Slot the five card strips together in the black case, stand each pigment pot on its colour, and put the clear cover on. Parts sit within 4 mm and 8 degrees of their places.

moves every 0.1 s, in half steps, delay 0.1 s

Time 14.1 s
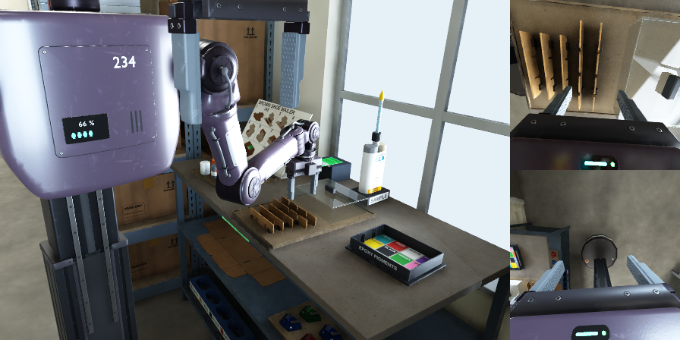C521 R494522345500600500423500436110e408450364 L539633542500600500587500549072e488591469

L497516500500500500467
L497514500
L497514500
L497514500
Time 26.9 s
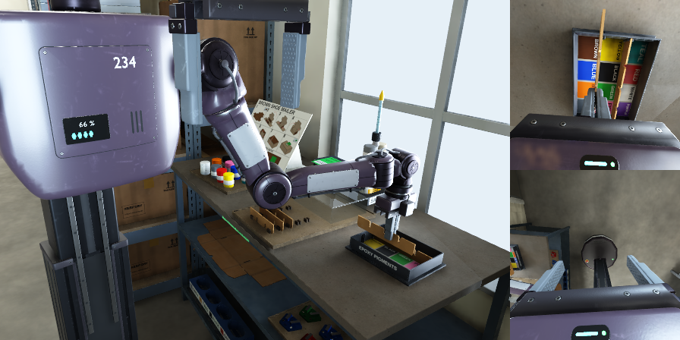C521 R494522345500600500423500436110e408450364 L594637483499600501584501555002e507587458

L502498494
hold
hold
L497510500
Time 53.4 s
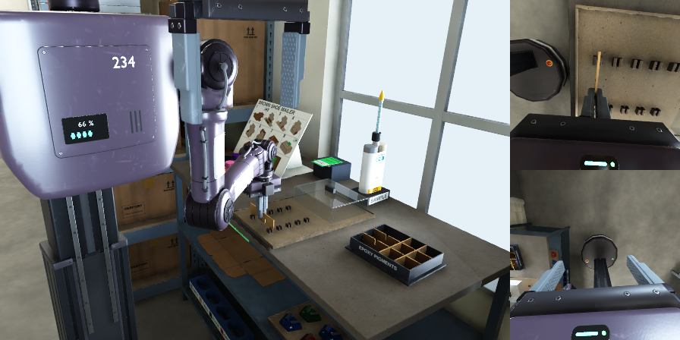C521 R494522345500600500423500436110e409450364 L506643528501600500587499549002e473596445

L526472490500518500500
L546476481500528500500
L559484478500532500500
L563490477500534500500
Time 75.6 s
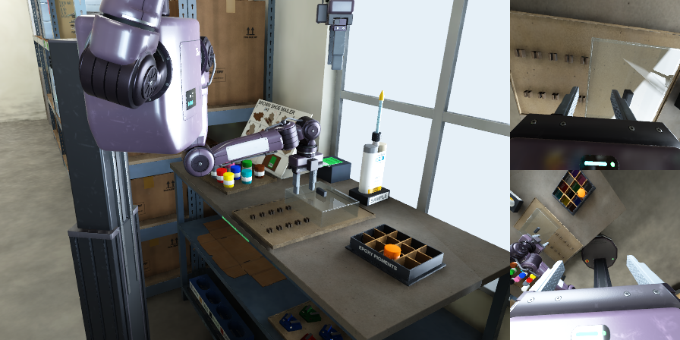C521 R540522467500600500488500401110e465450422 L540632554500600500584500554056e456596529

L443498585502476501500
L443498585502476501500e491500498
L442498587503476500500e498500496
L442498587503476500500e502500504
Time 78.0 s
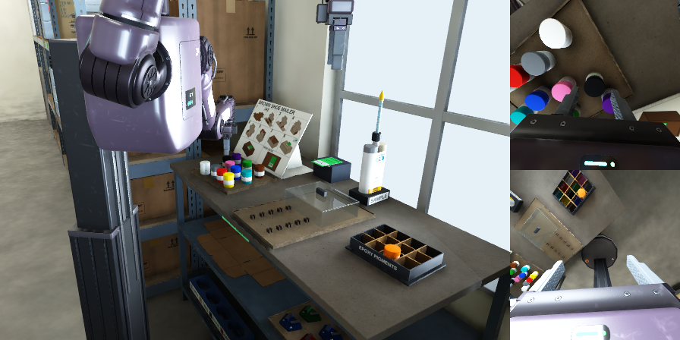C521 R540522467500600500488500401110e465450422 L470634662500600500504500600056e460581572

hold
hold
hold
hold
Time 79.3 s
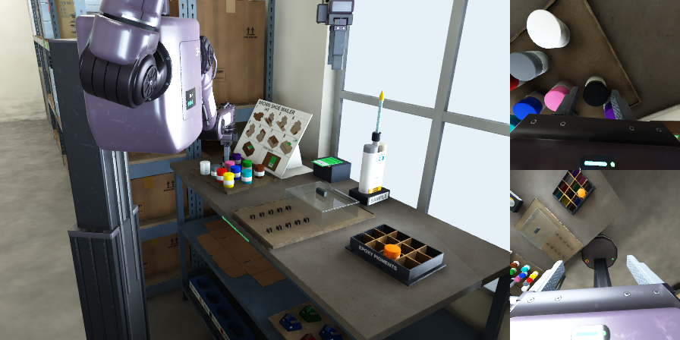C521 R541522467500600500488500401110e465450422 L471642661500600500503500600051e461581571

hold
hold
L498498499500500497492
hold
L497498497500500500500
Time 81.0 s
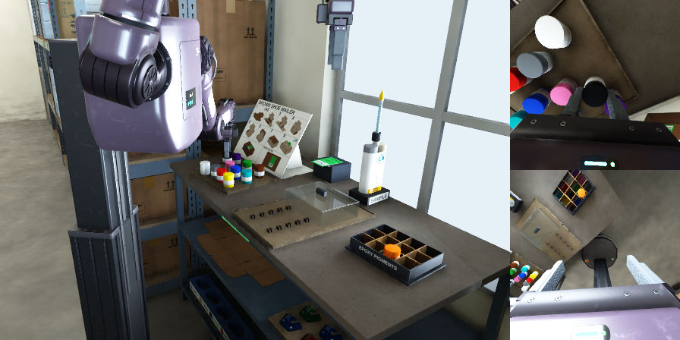C521 R541522467500600500488500401110e465450422 L471635660500600500507500600041e460582571

L529436439500524500500
L541464418500524500500
L549486408498524499500e508532434
L550496407498524499500
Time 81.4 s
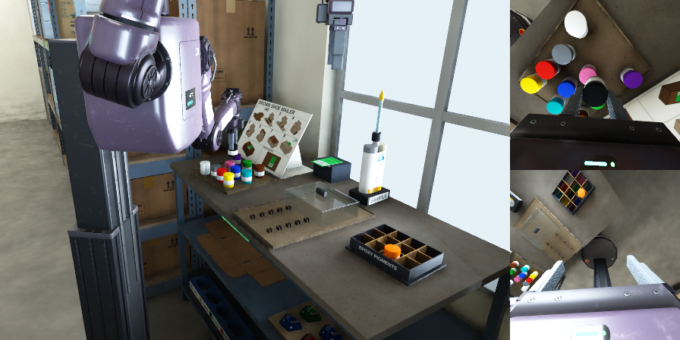C521 R540522467500600500488500401110e465450422 L479624646500600501525499597041e459587562

L550500407498524499500
L550500407498524499500
L552498405500524500500
L552498405500524500500
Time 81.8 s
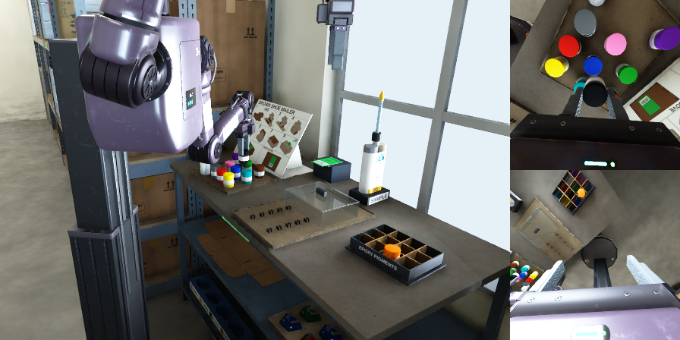C521 R541522467500600500488500401110e465450422 L491624626500600501543499590041e459593546

L550500407498524499500
L552500408498524499500
L556498409500526500500
L555498411500526500500e492502465
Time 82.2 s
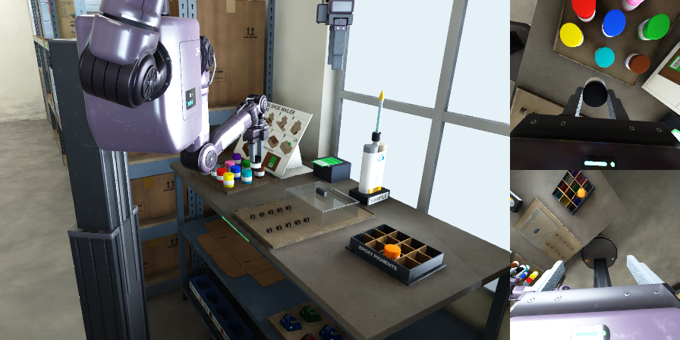C521 R541522467500600500488500401110e465450422 L504624605500600501559499581041e456595534

L555500411497524500500e495502468
L558500410498524499500e495500478
L556498412500524500500e494500485
L556498412500524500500
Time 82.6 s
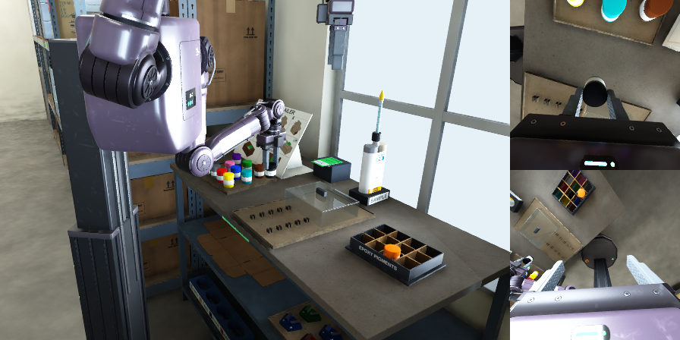C521 R541522467500600500488500401110e465450422 L517624585500600500574500568041e453596527

L558498413498524499500
L560498414498524499500
L561498413500524500500
L562498414500524500500
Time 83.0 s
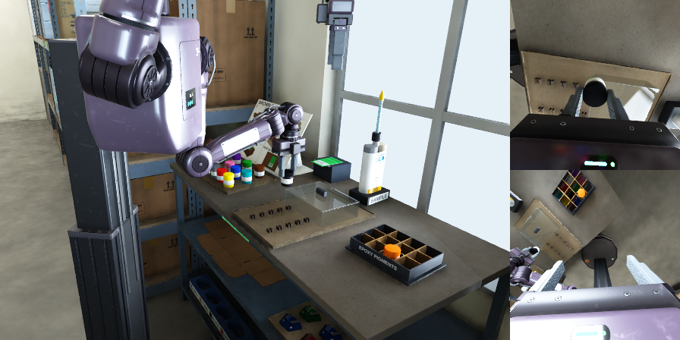C521 R540522467500600500488500401110e465450422 L531624566500600500585500552041e454596526

L561498416498524499500
L563496417498524499500
L564498415498524499500
L565498417500524500500
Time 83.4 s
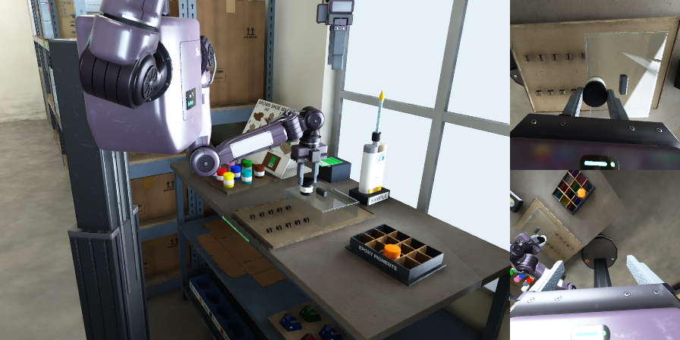C521 R541522467500600500488500401110e465450422 L545624547500600500593500536041e460596527

L564498418501524498500
L566498419500524497500
L567496418498524499500
L569496419498524499500
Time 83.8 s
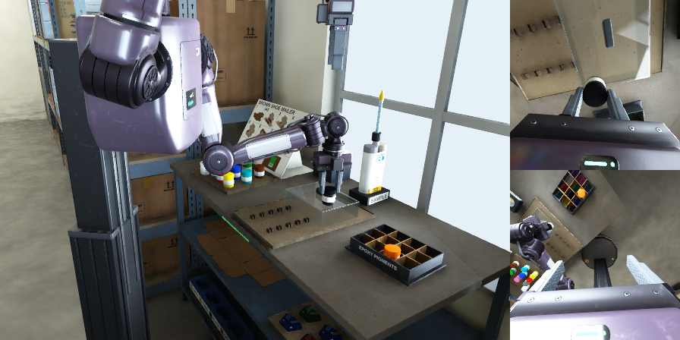C521 R541522467500600500488500401110e465450422 L561624529500600501598500518041e472594527

L567498421498524499500
L569498419498526499500
L569496419500524500500
L570496420501524498500
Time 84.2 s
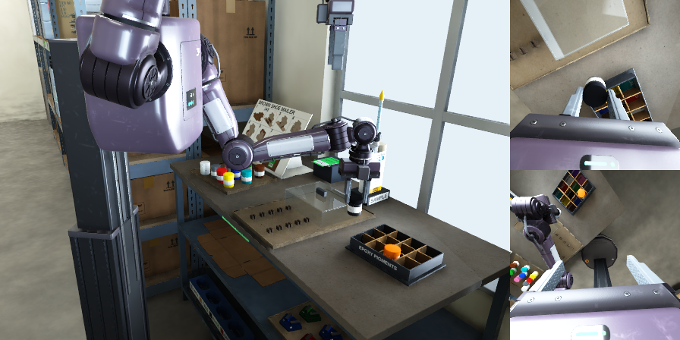C521 R541522467500600500488500401110e465450422 L577624512499600500600501498041e487588523

L569498422500524497500
L565502424498522499500
L549512440498514499500
L532518461498506499500
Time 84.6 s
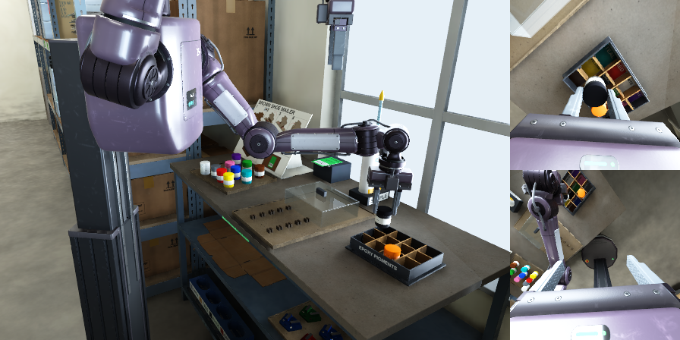C521 R541522467500600500488500401110e465450422 L593625495499600501598501481041e503577517

L512512482
hold
hold
hold
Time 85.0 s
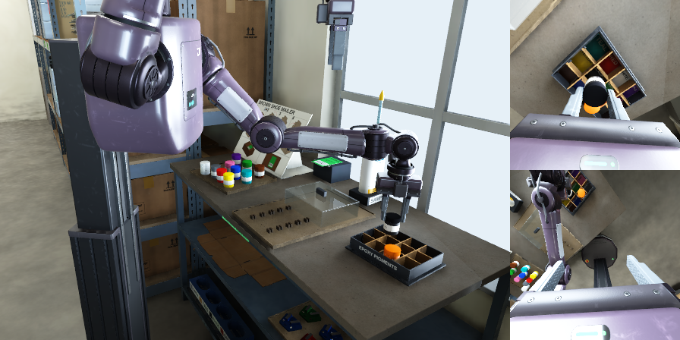C521 R540522467500600500488500401110e465450422 L596627492500600500598500480041e507572515

hold
hold
L499498502
hold
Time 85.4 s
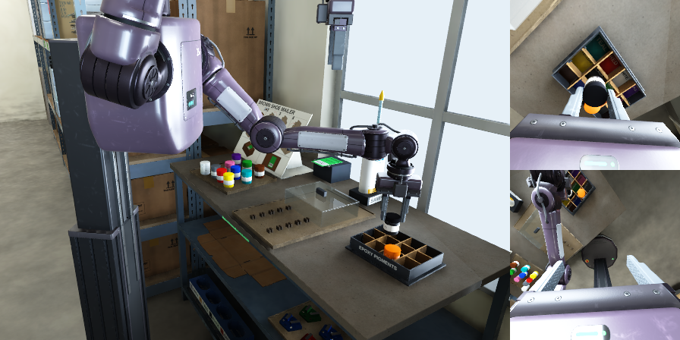C521 R541522467500600500488500401110e465450422 L596627492500600500598500480041e507572515

hold
hold
L494516501
L494538501500502500500
L494552501
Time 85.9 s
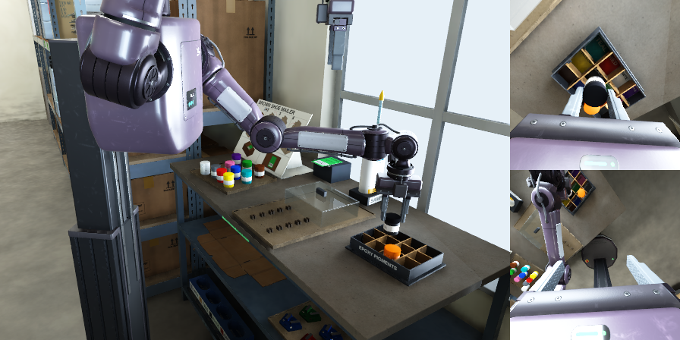C521 R540522467500600500488500401110e465450422 L596629492500600500598500480041e507572515

L497554500
L497544500500500497500
L497530497
L496516499
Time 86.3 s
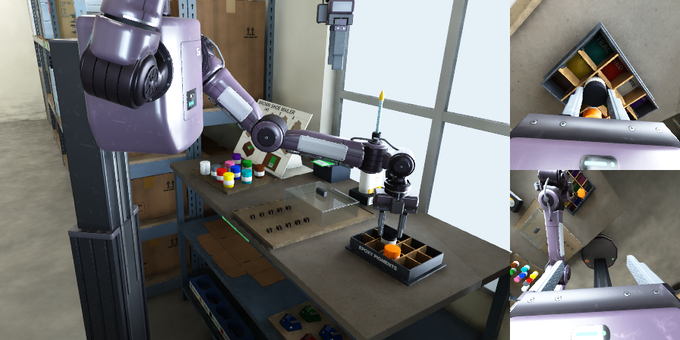C521 R541522467500600500488500401110e465450422 L596640492500600500598500479041e508572515

L496506499500500500515
hold
hold
hold
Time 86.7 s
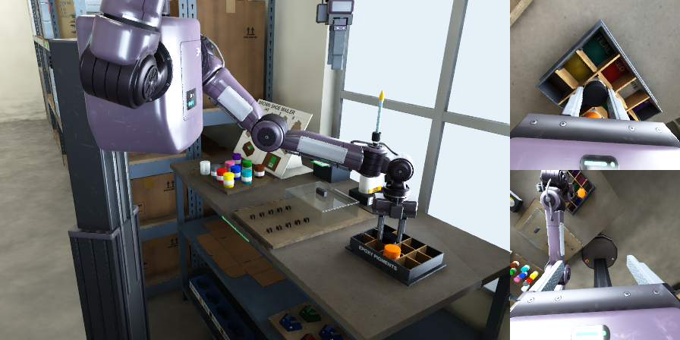C521 R540522467500600500488500401110e465450422 L595643492501600500598500479043e508571515

hold
hold
hold
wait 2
L497486500
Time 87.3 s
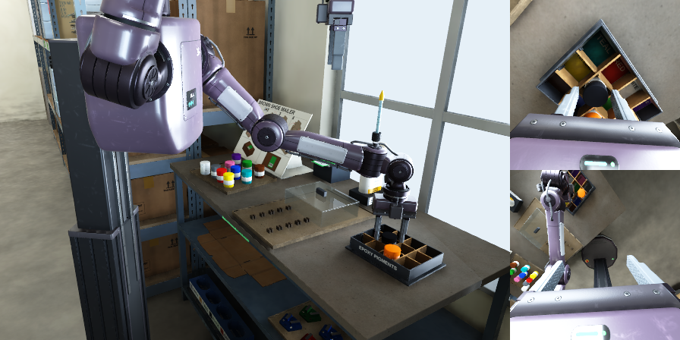C521 R540522467500600500488500401110e465450422 L595643492500600500598500479056e508571515

L496472502500498500500
L489458514500492500500
L478450531500486500500
L462456556500480500500
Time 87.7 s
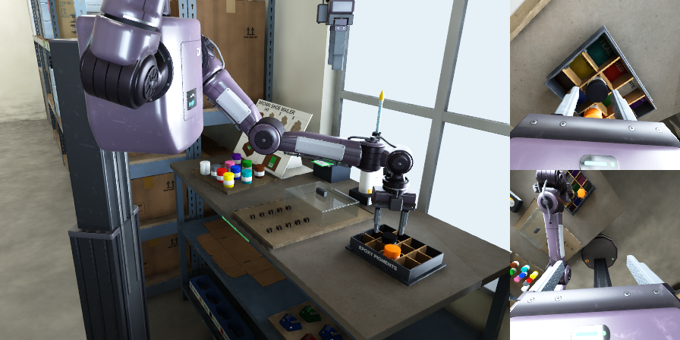C521 R541522467500600500488500401110e465450422 L594637494500600500599500484056e506573515

L448468576500476500500
L442482587500476500500
L441490591502476501500
L441496591502474501500
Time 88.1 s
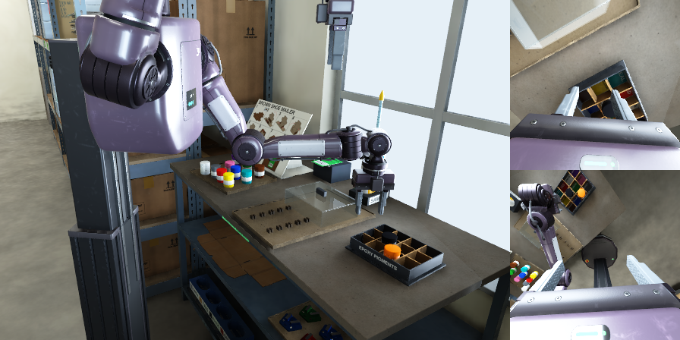C521 R540522467500600500488500401110e465450422 L583631511501600500600499501056e494584522

L441498591500474500500
L441500591500474500500e452522518
L441500588502474501500
L441500588502476501500
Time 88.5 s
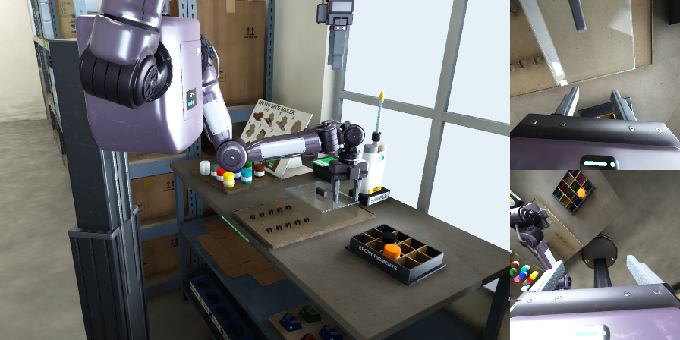C521 R541522467500600500488500401110e465450422 L570630532501600500598499521056e481591527

L442498590502476501500
L441498588500474500500
L441498588500474500500
L441498588502474501500
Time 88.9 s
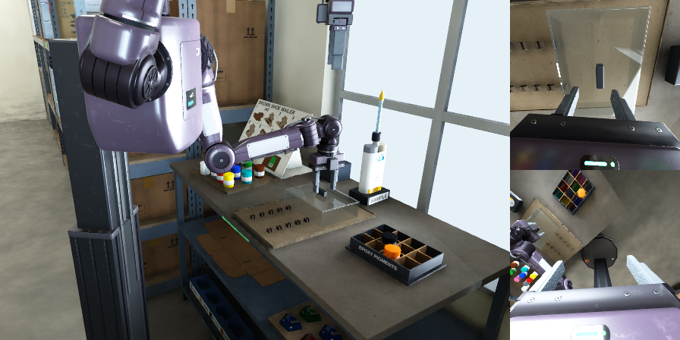C521 R541522467500600500488500401110e465450422 L557630552501600500592499540056e471594530

L444498588502476501500
L442498590500476500500
L441498588500474500500
L442498587502474501500e495500509
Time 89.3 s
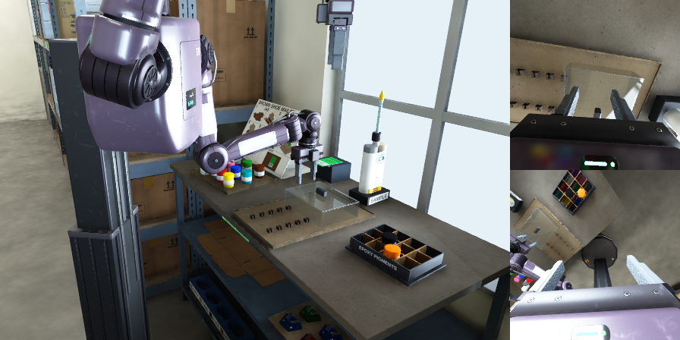C521 R541522467500600500488500401110e465450422 L544630573501600500582500557056e465595532

L442498590502476501500e498500512
L444498588500476500500
L442498590500474500500
L441498588502474501500
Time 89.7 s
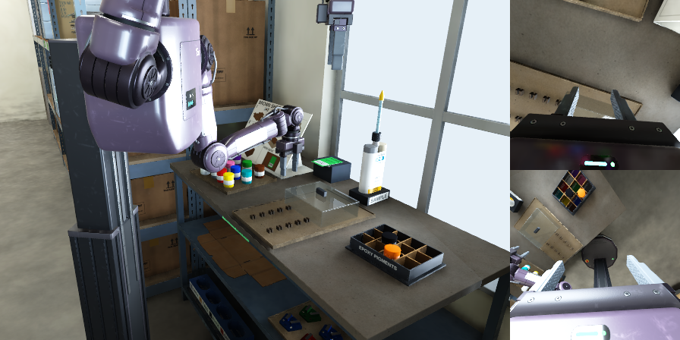C521 R541522467500600500488500401110e465450422 L531630593500600500569500572056e464595534

L442498587502476501500
L442498590502476501500
L442498590500474500500
L441498588501474498500
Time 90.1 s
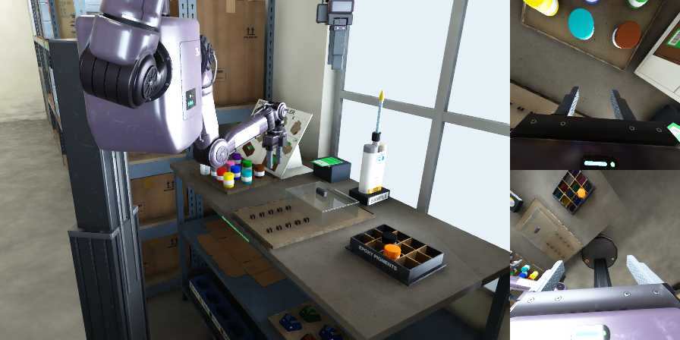C521 R540522467500600500488500401110e465450422 L518631613500600500554501584056e465594541

L442496587503476500500
L442496587502476501500
L442498590500474500500
L442498590500474500500
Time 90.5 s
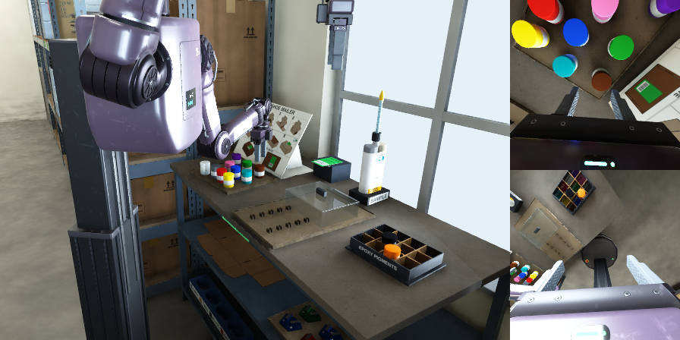C521 R540522467500600500488500401110e465450422 L505630633500600500536500593056e466591551

L441498588502476501500
L441496588503476500500
L442496587503474500500
L442500587502474501500
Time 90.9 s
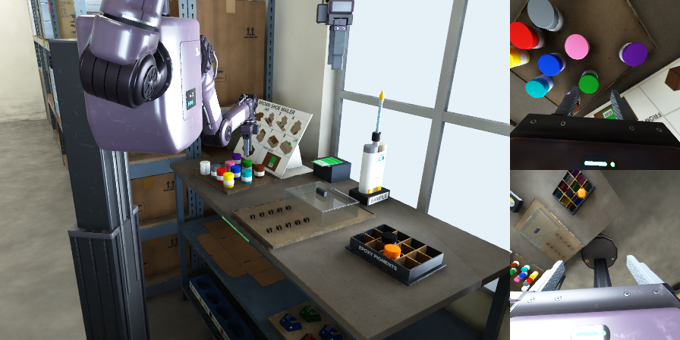C521 R541522467500600500488500401110e465450422 L492631654500600500517500598056e466585565

L445504584500478500500
L457512565500486500500
L470516543
L485510519
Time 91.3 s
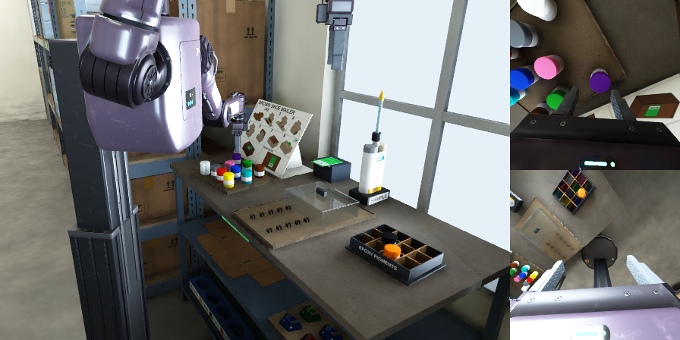C521 R540522467500600500488500401110e465450422 L482633670500600499503501600056e466573581

L495502503503500500500
hold
L498498496
L497500497
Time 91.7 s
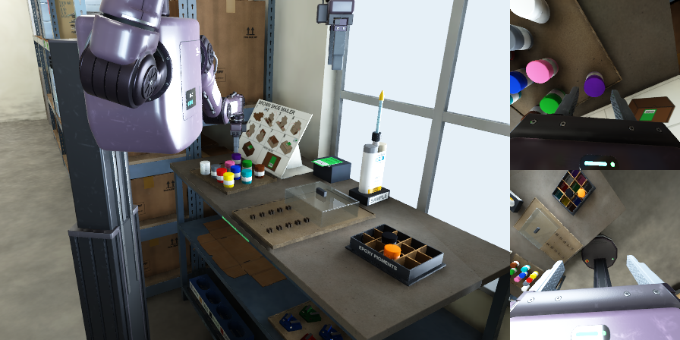C521 R541522467500600500488500401110e465450422 L481634672500600500503500600056e465570583

L498514496
L498528496502500501500
L498532496
L498528496500500500478
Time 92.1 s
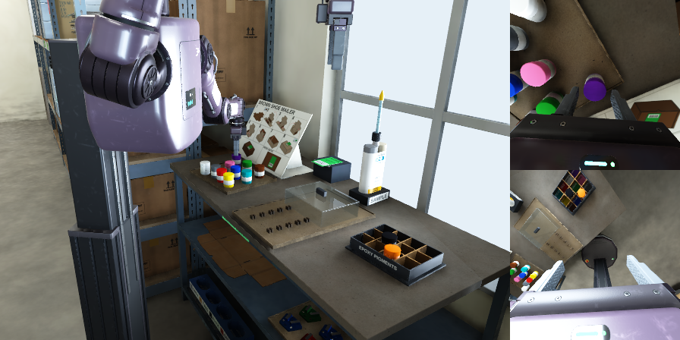C521 R540522467500600500488500401110e465450422 L481639672499600500503500600056e465570583

L498516496
L498506496
hold
hold
